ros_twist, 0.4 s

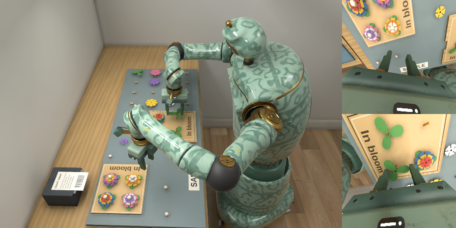R 443 -19 64, 0 0 -100, 100 3 0, 54. L 532 319 140, -3 -1 -100, -48 -88 3, 39. Base. Camera 407 907 924, 4 -73 -68, -100 -4 -2

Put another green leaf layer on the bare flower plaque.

right_twist: {linear: {x: 0.004, y: 0.000, z: -0.014}, angular: {x: 0.02, y: -0.01, z: 0.03}}
right_gripper: {position: 0.051}
left_twist: {linear: {x: 0.000, y: 0.000, z: 0.000}, angular: {x: 0.00, y: 0.00, z: 0.00}}
left_gripper: {position: 0.039}
cmd_vel: {linear: {x: 0.000, y: 0.000}, angular: {z: 0.000}}
